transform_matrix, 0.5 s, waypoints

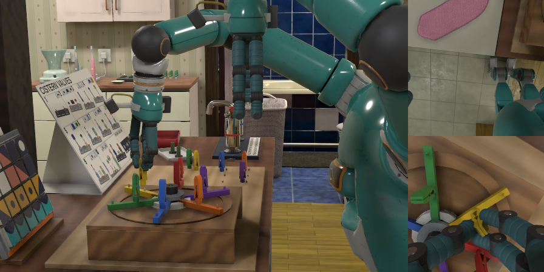R 545 -19 153, 10 -8 -99, 42 -90 11, 0, tips 0 -8 144, 12 11 146, -12 2 145. L 345 296 324, 0 0 -100, 0 -100 0, 126, tips 0 75 145, 12 -74 147, -12 -74 147. Base. Camera 353 1223 466, 6 -98 -20, -100 -6 -2
right matrix: 0.903 0.417 0.098 0.545 0.425 -0.902 -0.078 -0.019 0.056 0.113 -0.992 0.153; gripper: 0.000; thumb: 0.000 -0.008 0.144; index: 0.012 0.011 0.146; middle: -0.012 0.002 0.145
left matrix: 1.000 0.002 0.001 0.345 0.002 -1.000 -0.001 0.296 0.001 0.001 -1.000 0.324; gripper: 0.126; thumb: 0.000 0.075 0.145; index: 0.012 -0.074 0.147; middle: -0.012 -0.074 0.147
base: 0.000 0.000 0.000

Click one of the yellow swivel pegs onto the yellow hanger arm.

right matrix: 0.919 0.387 0.074 0.545 0.393 -0.915 -0.094 -0.022 0.031 0.116 -0.993 0.153; thumb: 0.000 0.008 0.135; index: 0.012 -0.008 0.136; middle: -0.012 -0.002 0.143
left matrix: 1.000 0.002 0.000 0.344 0.002 -1.000 -0.001 0.296 0.000 0.001 -1.000 0.324
